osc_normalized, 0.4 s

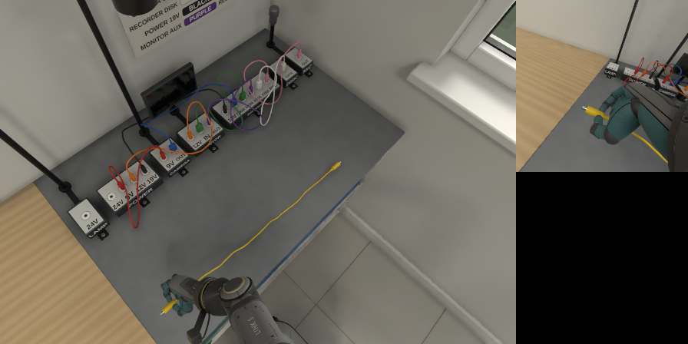R 432 17 885, 1 52 -85, 100 -4 -1, 2, tips 15 28 90, 15 47 92, 5 37 54. Base. Camera 286 -53 1655, 29 -34 -90, -70 -71 5

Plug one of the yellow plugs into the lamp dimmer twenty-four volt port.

[-0.005, -0.001, 0.003, -0.003, -0.002, 0.000, 1.00, 0.000, 0.000, 0.000, 0.000, 0.000, 0.000, 0.000, 0.000, 0.000, 0.174, -0.362, 0.000]
